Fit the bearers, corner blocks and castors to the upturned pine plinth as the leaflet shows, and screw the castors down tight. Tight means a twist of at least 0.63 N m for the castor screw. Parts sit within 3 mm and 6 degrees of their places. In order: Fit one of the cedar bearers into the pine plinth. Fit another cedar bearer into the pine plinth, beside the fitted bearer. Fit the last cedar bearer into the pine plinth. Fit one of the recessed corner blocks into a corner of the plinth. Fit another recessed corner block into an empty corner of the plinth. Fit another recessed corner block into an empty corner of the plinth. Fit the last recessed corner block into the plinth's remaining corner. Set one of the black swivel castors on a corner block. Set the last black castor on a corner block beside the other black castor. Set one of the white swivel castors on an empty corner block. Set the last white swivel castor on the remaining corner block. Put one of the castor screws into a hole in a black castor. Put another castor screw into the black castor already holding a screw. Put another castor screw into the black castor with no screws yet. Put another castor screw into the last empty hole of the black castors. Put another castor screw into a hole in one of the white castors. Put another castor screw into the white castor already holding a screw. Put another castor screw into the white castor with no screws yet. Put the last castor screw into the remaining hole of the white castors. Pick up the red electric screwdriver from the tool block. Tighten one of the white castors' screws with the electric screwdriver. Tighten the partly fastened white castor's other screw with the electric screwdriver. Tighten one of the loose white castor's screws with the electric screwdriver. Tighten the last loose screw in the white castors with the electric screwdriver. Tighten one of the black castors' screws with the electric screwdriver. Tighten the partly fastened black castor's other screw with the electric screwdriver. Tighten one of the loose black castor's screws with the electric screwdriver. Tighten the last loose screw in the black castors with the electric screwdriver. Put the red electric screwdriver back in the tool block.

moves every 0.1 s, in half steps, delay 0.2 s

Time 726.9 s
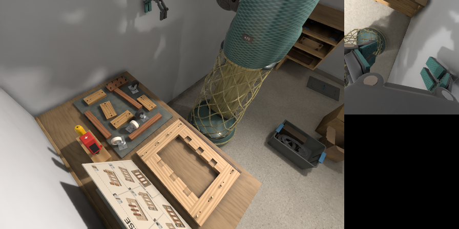C554 R486617512500600500424500565112e553492437

hold
Re502488514
Re504470534
Re505458546
R502498502e506456552
Re506460552
Re506472538
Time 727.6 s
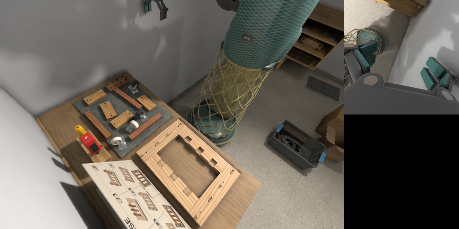C554 R486617512500600500424500565112e553484446

hold
hold
hold
B500500505
B500500515
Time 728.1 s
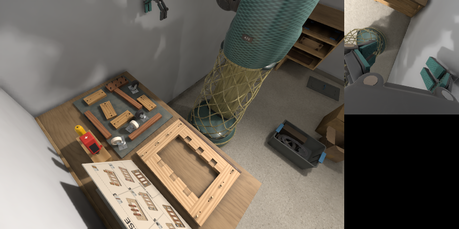C554 R486617512500600500424500565112e554481451

B500500525
R501500494 B500500535
B500500545
B500500554
B500500562
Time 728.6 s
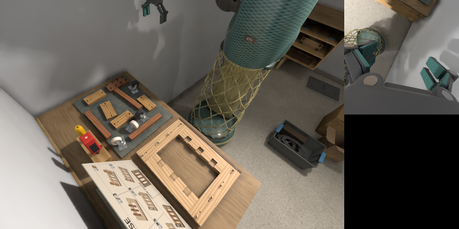C554 R485617495500600500418500557112e560481442

R502498498 B500500568
B500500574
B500500578
B500500580
B500500582
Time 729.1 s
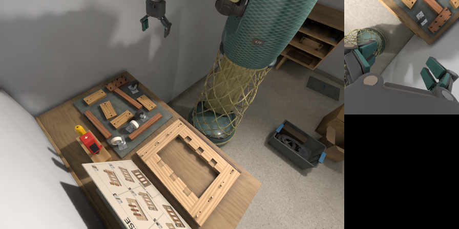C554 R493617450500600500405500531112e577481422

B500500581
B500500580
B500500577
B500500572
B500500566
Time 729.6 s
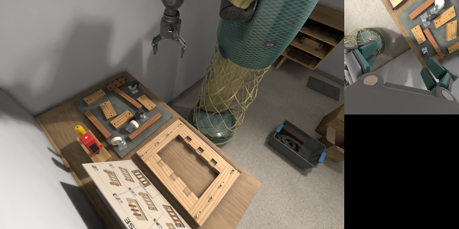C554 R513617408500600501400500502112e603481405

B500500559
B500500550
B500500543
R498500502 B500500532
B500500522
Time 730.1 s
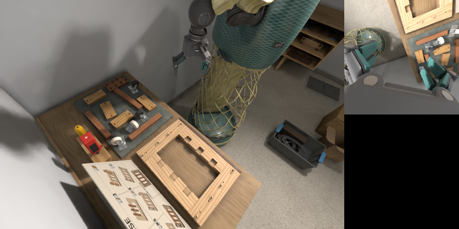C554 R534617384500600501402500482112e623481399

B500500511
R498500502 B502500503
B508500498
B515500497
R502500496 B522500496
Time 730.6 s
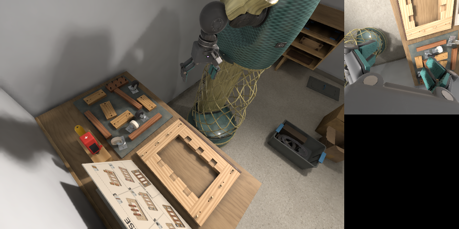C554 R537617381500600500402500480112e627481397

B530500495
B537500494
B543500493
B549500492
B555499491
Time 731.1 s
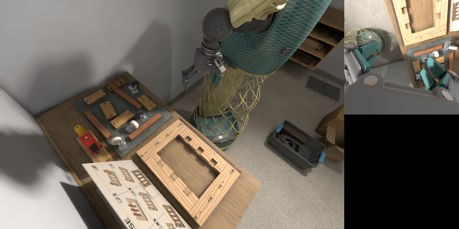C554 R538617366500600500402500481112e629481380

B560499490
B563499491
B567499491
B568499491
B570499490
